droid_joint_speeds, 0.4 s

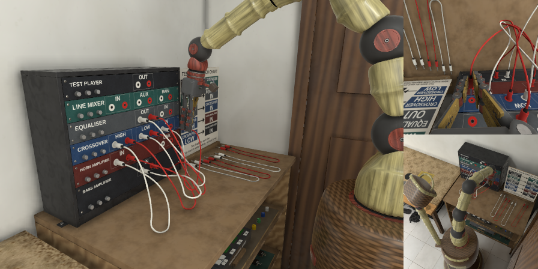R joints 23 16 17 87 1 48 -3, 632 -255 219, 18 -7 -98, 36 93 0, 12. Torso joints 138. Base. Camera 397 724 461, 18 -95 -27, -98 -18 0

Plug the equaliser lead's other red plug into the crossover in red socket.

[-0.01, 0.07, -0.02, -0.09, -0.03, 0.03, 0.03, 1.00, 0.000, 0.000, 0.000, 0.000]
